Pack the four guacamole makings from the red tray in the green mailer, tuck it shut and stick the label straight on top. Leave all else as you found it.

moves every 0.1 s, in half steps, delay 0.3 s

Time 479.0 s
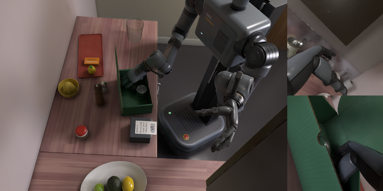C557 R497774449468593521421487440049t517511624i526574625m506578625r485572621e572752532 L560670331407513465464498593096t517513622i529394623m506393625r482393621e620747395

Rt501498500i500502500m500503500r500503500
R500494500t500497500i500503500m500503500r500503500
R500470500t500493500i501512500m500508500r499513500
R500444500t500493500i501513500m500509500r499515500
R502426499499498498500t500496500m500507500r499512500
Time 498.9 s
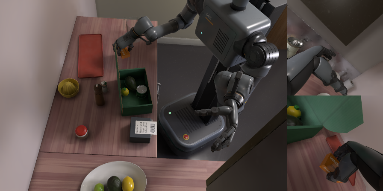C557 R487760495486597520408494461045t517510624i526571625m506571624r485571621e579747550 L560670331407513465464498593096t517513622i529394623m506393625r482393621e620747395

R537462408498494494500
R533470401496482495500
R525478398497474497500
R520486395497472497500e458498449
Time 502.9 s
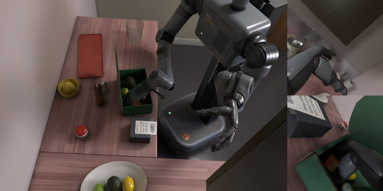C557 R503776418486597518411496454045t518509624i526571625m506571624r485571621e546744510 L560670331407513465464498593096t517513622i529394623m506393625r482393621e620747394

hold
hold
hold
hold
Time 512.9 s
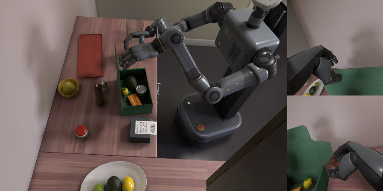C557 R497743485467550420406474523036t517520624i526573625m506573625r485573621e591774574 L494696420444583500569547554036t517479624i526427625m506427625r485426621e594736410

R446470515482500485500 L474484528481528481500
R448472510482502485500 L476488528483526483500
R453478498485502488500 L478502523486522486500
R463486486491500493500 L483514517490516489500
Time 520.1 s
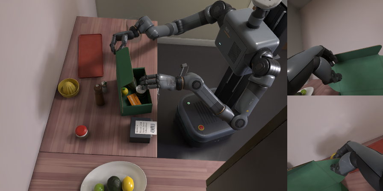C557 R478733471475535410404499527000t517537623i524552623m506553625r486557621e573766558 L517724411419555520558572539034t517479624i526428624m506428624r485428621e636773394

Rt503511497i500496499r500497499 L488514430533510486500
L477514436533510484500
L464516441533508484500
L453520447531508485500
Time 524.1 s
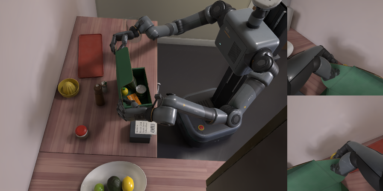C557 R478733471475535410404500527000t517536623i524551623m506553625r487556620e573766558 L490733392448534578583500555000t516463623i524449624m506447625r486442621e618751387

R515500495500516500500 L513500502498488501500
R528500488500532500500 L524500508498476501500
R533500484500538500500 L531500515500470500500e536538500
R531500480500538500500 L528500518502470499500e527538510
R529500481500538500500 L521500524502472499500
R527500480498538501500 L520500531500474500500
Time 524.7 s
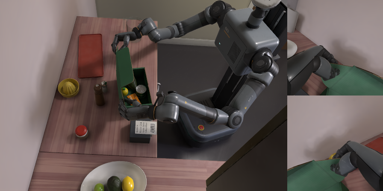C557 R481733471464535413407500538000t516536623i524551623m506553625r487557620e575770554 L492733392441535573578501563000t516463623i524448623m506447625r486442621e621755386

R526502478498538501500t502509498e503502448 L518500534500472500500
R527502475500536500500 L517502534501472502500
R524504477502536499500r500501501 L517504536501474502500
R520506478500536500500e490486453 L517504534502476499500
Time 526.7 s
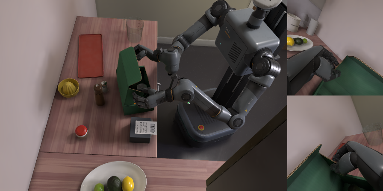C557 R496735461412534467465501594000t518537623i524553623m506552625r487555621e575767522 L508735406424534555559500581016t518469624i525436625m506438626r486439620e632771394

R526526495499498503500 L517526517503504501500t500499500i500498500r500500499
R529530498499498503500 L521528512503504503500t501489500i500503500m500502500r500499500
R529532498498498505500 L524532506506502504500t501483499i499506500m500503499
R525534499496498508500 L522532503506502506500t501485498i499507500m500503499r500502500
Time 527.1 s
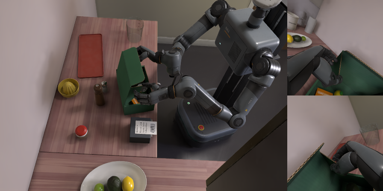C557 R498736460411534468467500594000t518538623i524555624m506553625r487554621e576768522 L511737412425534557560500580045t517485623i526423624m506425624r485428621e635774396

R522536503497498510500 L518532498507502508500t501495499i500503500m500501500
R517538507500498511500 L517532494508502510500t501497500i500501500r500503500
R513536508499498509500 L516530490508502510500t501498500i500501500m500501500r500502500
R508524506498498505500 L508518493t500507502i500500501m500499501r500497500
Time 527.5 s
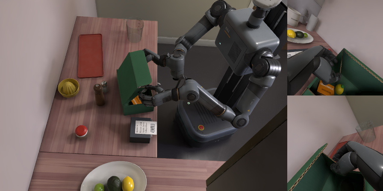C557 R504742461410528468467501594000t518538623i524555624m506553625r487554621e580773525 L516742414424529558561500579030t517474623i526427624m506428624r485428621e643779400

Lt500508502
R498508501 L497502503t500506501
Re495498504 L499502503500500500500t500501500i500499500
hold
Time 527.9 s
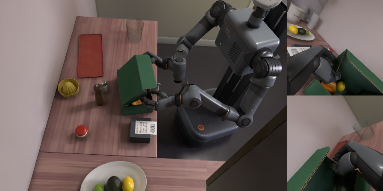C557 R507747463408521466466501594000t518538623i524553623m506553625r487554621e583777530 L520748412423521560562500579029t517474623i526428624m506428624r485430621e650783403

Rt498508497m500497499r500499500 L496500501
L503500501t500501500i500498500m500498500r500498500
L525498499t500507500i501491500m500492500r499493500e526498491
L551496495t500510500i501488500m500490500r499490500e550498484
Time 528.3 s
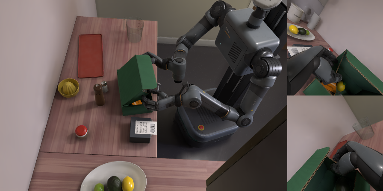C557 R507747463408520466465501594000t518538623i524553623m506553625r487554621e583776531 L520748412423521560561500579036t517480624i526427625m506428625r485427621e650783403

R499504498 L561490487497502499500i501490500m500492500
L555486476491506499500i501494499
L539474461482510496500i500500499
L522462450475516494500i500503500
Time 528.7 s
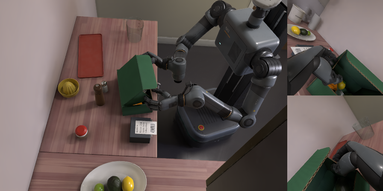C557 R507747463408521466465501594000t517537623i524553623m506552625r487553621e583776531 L526747412423521560561500579049t517485624i527418625m506420625r485421621e656783402

L507448461470518494500i500504501
L496440482469518492500
L484434508469518492500i500501500
L475430524470516494500
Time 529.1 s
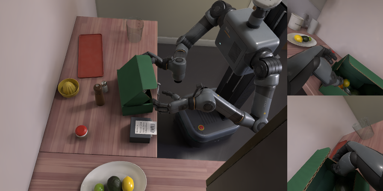C557 R507747463408521466465501594000t517537623i524553623m506553625r487553620e583776531 L535742404428531562567508574057t517489624i527414624m506417625r484417621e665774388

L472434533470516494500
L470442540469518492500
L467456550468518492500
L466468561468516494500e432442493
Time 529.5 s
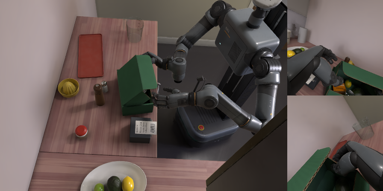C557 R507747463408521466465501594000t517537623i524553623m506552625r487553620e583776531 L532728405439549562577519561056t517490624i527417625m506417625r484417621e658756374

L467480569470516494500
L464488572470518494500
L464492577470518494500
L464494577470518494500
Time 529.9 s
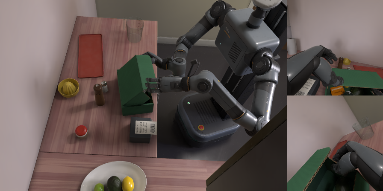C557 R507747463408521466466501594000t517537623i524553623m506552625r487553620e583777531 L526719416450566556585527545056t517490624i527417625m506417625r484417621e643742369

L465494576470518494500
Rt500509498r500499500 L467496573470516494500
L472504565475514496500
L476514553482510496500
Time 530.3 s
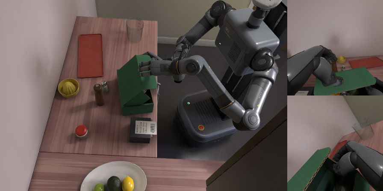C557 R507747463408521466466501594000t517537623i524553623m506552625r487553620e583777531 L518717432461580545592531526056t517490624i527417625m506417625r484417621e626733374

L485530535490506497500
L493538522
L499528509
hold
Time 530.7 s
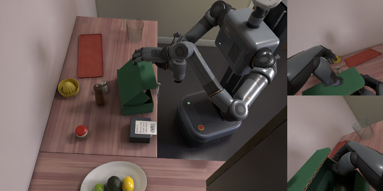C557 R507747463408521466466501594000t517537624i524553623m506553625r487552620e583777531 L512718446469589532595530510056t517490624i527417625m506417625r484417621e612727381

hold
hold
hold
hold
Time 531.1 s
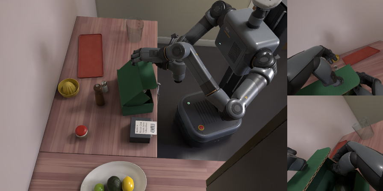C557 R507747463408521466465501594000t517537624i524553623m506553625r487552620e583777531 L511724449469590532595529509056t517490624i527417625m506417625r484417621e611729383

L497502499
hold
L497502499
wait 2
R499504498t501507498i499494498m500499500 L504512499
R502504499t500502499i500498499 L506522500501498502500
Rt500499500i500501500m500501500r500501500 L508528499
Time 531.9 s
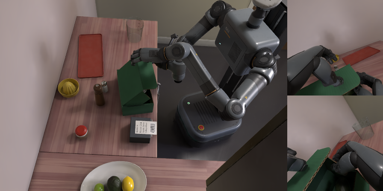C557 R507747463408521466465501594000t517537624i524553623m506553625r487552620e583777531 L511724448469590532595529509056t517490624i527417625m506417625r484417621e611730383

R502502499t500499500i500501500r500502500 L508526499e514508491
R505500502500488500500t500498500i500502500m500502499r500503500 L504518501
R508500504500476500500t500497500i500502500m500502500r500503500 Lt500501499
R510500505500470500500t500494500i500505500m500507500r499507500
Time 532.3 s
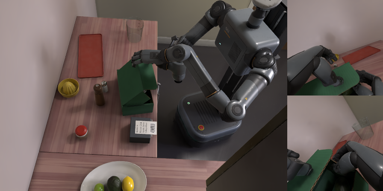C557 R508748463408521466465501594001t517536624i524554623m506553626r487552620e583777531 L512727448468589532595530510056t517489624i527417625m506417625r484417621e613732382

R513498508500468500500t500490500i501513500m500515499r499512500
R530496513500466500500t500490500i502517500m500515498r499509500e514508569 Lt500501500
R547494517500466500500i501512500m500509499r499509501e521506577
R548496521500466500500t500497500i500502501m500502500e527504582 L500498500498500501500t499501500
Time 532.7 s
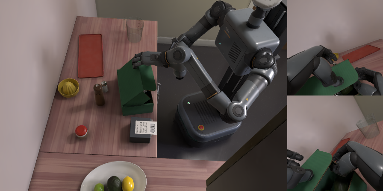C557 R509748463414521453452501588009t517533624i525559624m506558626r487557620e585779539 L513730448468589532595530510056t517489623i527417625m506417625r484417621e614732381

R535498526500468500500i500497501e527498582
R504504535500476500500i500496500m500499500e520490574
R474510539502486499500m500499500e511484562 L500502500
R456514537503490497500 Lt499501501
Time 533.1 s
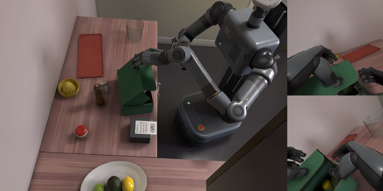C557 R518747466429521433431500573032t517524624i526574624m506572624r485569621e589780555 L513730448468589531595530510057t517490623i527417625m506417625r484417621e614732381

R447514530503492497500
R443514512502492499500
R443512495502492499500e476482504
R442512487504492499500e469480496
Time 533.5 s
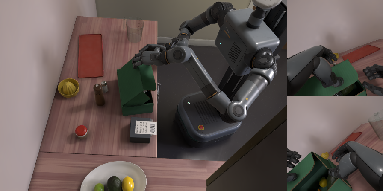C557 R515749473439523424422500562030t517523624i526570624m506570624r485570621e592777569 L513730448468590531595530510057t517490623i527417625m506417625r484417621e614732381

R444510486504492499500e471484491
R466506493e483490493 Lt500500499
R489502498
R500500500500500500500
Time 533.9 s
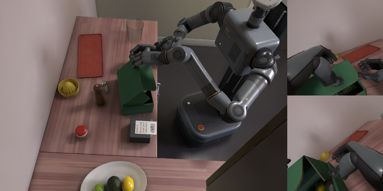C557 R502752473445525421418500557030t517523624i526570624m506570624r485570621e588773570 L513730448468590531595530510057t516490624i527417625m506417625r484417621e614732381

hold
hold
hold
R502504495
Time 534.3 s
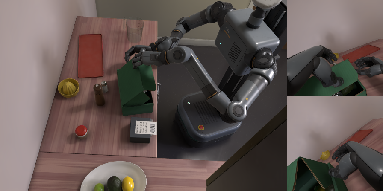C557 R498753472447526420417499555030t517523624i526570624m506570624r485570621e585772570 L513730448468590531595530510057t517490623i527417625m506417625r484417621e614732381

R505512485
R505522483499500498500
R503528490 Lt500499501
R501526497
R501514497
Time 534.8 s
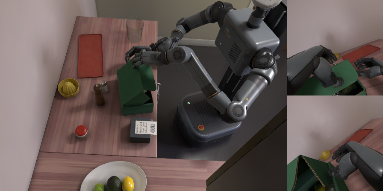C557 R498754471446526420417499555030t517523624i526570624m506570624r485570621e586773569 L513730448468590531595530510057t517490623i527417625m506417625r484417621e614732381

R499510498500500500500
Rt496498500
Rt495497500
R497508499t494497500 L497510499499498509500
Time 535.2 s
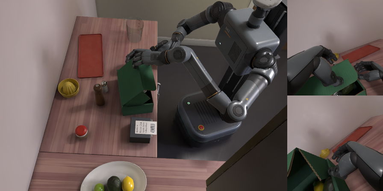C557 R499758470447526419417500555028t520525623i526570624m506570624r485570621e587775568 L513729449468590531595530509056t517489624i527417625m506417625r484417621e614732381

R497512499t493497500 L499526496497492522500
R499514498 L499540496497488529500t500500499
R499516498t492497500 L495544498497490527500t500501499
R497518499t491496500 L491546499497492520500
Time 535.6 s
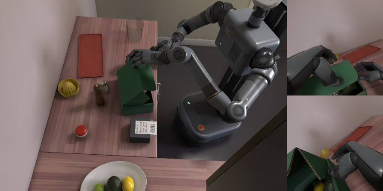C557 R499758470447525419417500555028t520525623i526570624m506570624r485570621e588775568 L513730448466589530594533510056t517490624i527417625m506417625r484417621e615733381

Rt490495500 L487548500498496513500
Rt489495500 L489550498
R497520499t488494500 L493548498502500499500
L497548499501500497500
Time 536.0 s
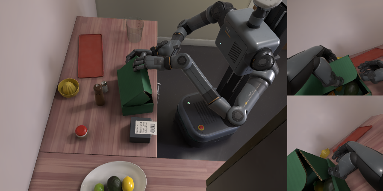C557 R499758469447524419417500555028t521526623i526570624m506570624r485570621e588775567 L512737448448582525585550515056t517490623i527417625m506417625r484417621e619744381

Rt487493500 L502548499
Rt486493500 L504540499500498500500e515516499
Rt485492500 L500526500t499497501
Rt484492500 Lt499495501r500503501
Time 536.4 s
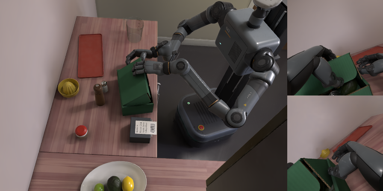C557 R499758469447524419417501555027t521526623i526570624m506570624r485570621e588775567 L512746448446581525584551516059t517492623i527417625m506416625r484416621e622750383

Lt500493501i500502500r500501501
Rt483491499 Lt501489500i500504500m500502500r500501500
Lr500501500
Rt482490499 Lt501491500
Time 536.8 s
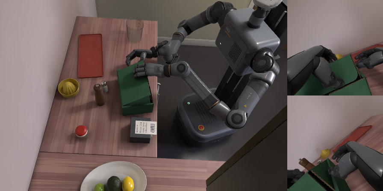C557 R499758470446524419417501555027t520526624i526570624m506570624r485570621e588775567 L513750448445580524584552516062t516495624i527417625m506416625r484414621e624752383

Lm500503500r500502500
R497522499
Rt483489499 L492510496501500497500t501494500
L490514497502500495500
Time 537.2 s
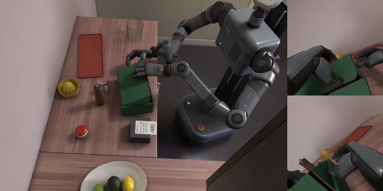C557 R499757470446524419417501555028t519526624i526570624m506570624r485570621e588775567 L513751448445580524584552516057t517491624i527419625m506416625r484414621e624752383

R497522499t483489498 L490516497501500491500m500502500
Rt483488498 L488518496501500491500t501495500m500501500
L490516495502500493500i500499500
R499522498t483488499 Lr500501500
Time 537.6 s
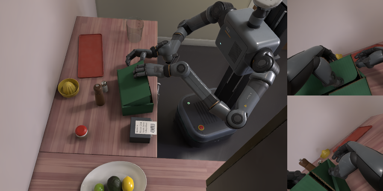C557 R499757470446524419417501555028t518525624i526570624m506570624r485570621e588775567 L513751448446580525584552516057t517491624i527420625m506416625r484414621e624752383

Lt500495500m500502500
R499522498 Lt500494500i500501500m500503500r500502500
Rt483488499
R499520498 L499514496503500490500t500497500m500501500r500501500
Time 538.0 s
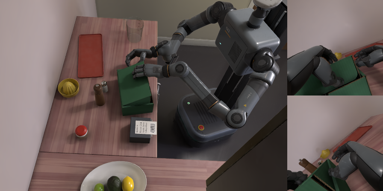C557 R499757470446524419417501556029t518524623i526570624m506570624r485570621e588775567 L512752448449582525586549515058t517492624i527419625m506415625r484414620e623751382

R499518498t483488499 L506518494504504482500t500501500i500499500m500499500r500499500
R499512498 L508518493503508473500i500498500m500499500r500499500
R501506497e494492506 L507518491499508468500t500502500i500497500m500499500r500499500
R501498497 L508522493492506473500t499503500i500497500m500499500r500499500
R501490497 L509526497486504479500t500505500i500496500m500498500r500498500
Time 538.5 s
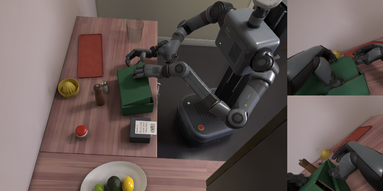C557 R499757470446524419417501556030t517523623i526570624m506570624r485570621e588775567 L514753448455585527590542514059t518492624i527419625m506413625r484412620e623749382

R501492497t490490499 L508522497489502487500t500503500i501493500m500498500r500498501
R501498497 Lm500499500
Rt498494500 Lt499501500
Rt501496500 Lm500501500
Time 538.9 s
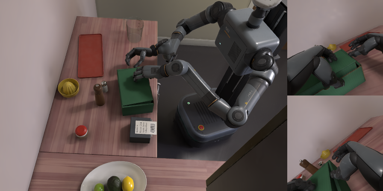C557 R499754470446525419417501556033t507520623i526570624m506570624r485570621e586774567 L516757447471593523596528507067t517496624i527415625m506409624r483408620e620742380

Rt503497501 L499504498
R500500500t502499500
R498494505t503500501
R498486511t506501501 L501508497498500501500m500502500r500501501
R497478516t507505500 L504514501492500503500r500502501
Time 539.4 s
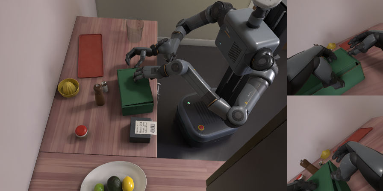C557 R499754470447526419417500555035t507518623i526570624m506570624r485570621e586774568 L516757447472593522596527507072t517497624i527410625m506408624r483407621e620742380

R507468519t506505500 L506520500489498504500
R519462519e497486522 L507522502487498507500m500503500
R532458518t502502500 L506522500489500506500r500502500
R540454518 L504522501489500504500
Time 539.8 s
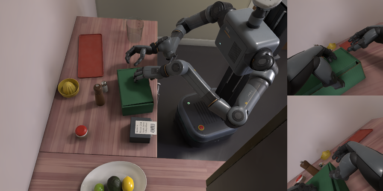C557 R499751472447526419417500555034t513519624i526570624m506570624r485570621e586772569 L517758447471594520596529506072t517497624i528410625m506408624r483407622e620742380

R530468513 L503516501r500501499
R512486504 L501512502497498499500m500505501
R500500500
Lm500507501
